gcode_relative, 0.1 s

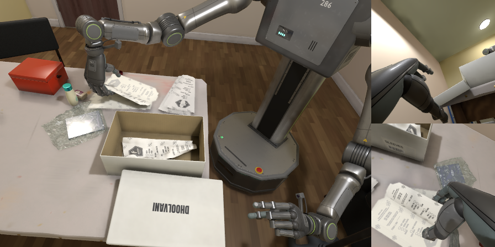R 754 -399 792, -48 -22 -85, 73 43 -53, 62, tips 15 5 148, 25 84 150, 5 86 149, -15 86 144, -33 94 130. L 658 320 738, 72 -67 -19, -25 0 -97, 77, tips 18 10 148, 25 -122 149, 7 -48 76, -12 -44 70, -25 -45 64. Camera 997 336 1367, -46 -49 -74, -78 62 7

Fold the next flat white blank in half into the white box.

T1 G91 G1 X-0.4 Y0.6 Z-1.1 A-0.2 B0.1 C-0.5 S62.2
T2 G91 G1 X0.0 Y-0.1 Z0.0 A0.0 B0.0 C0.0 S76.5
